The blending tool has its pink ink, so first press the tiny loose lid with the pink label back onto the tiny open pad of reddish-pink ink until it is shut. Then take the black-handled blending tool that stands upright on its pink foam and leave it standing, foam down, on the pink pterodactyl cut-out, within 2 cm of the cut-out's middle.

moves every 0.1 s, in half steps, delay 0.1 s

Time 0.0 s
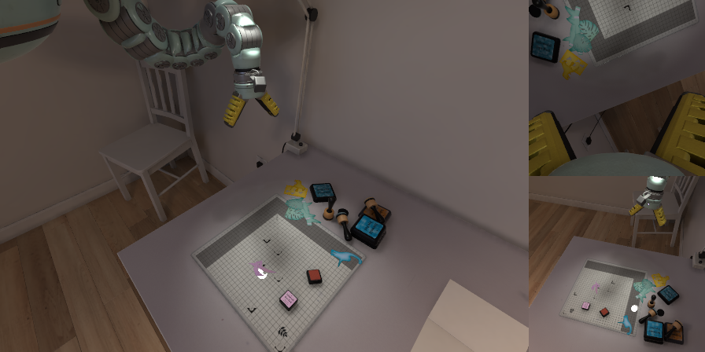C541 R493575394506598482413497451087e463537432

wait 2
R503500498499500498500
R510498494496498498500
R518496487494496494500
R525494483491494494500e506512487
R527492479490494492500e507514484
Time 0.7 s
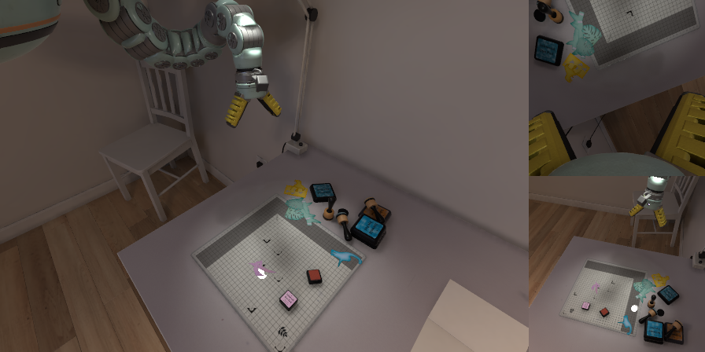C541 R496575393509597479414498449087e464538430

R534490475488492488500e506514482
R538488470486490488500e506514480
R541488468483490487500e509516476
R545486466483488487500e510516473
R547484462483486487500e506518468
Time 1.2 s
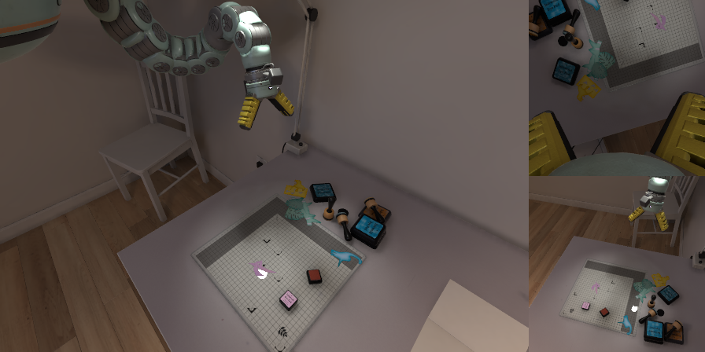C541 R505572386519593470417499444087e466541426

R548484459480486486500e508518463
R547486458481486488500e507518458
R545486459481484488500e507516454
R545484454481484488500e505514450
R540486450482486490500e505512446
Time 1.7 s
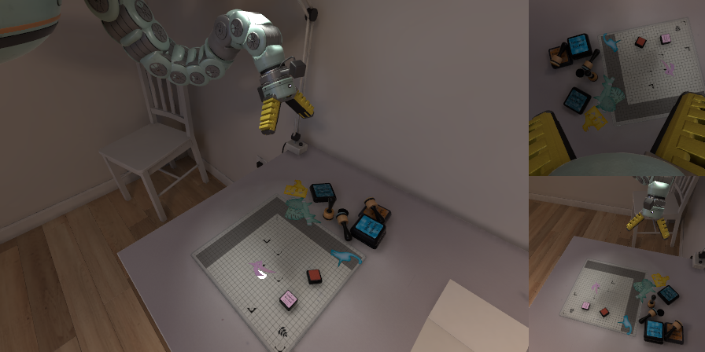C541 R517569375533584458425496434087e469545415

R533490447484486493500e502510441
R529490447486486492500e498508438
R524492443487488494500e494504436
R516494441490490495500e491500435
R509492438491492496500e488496435
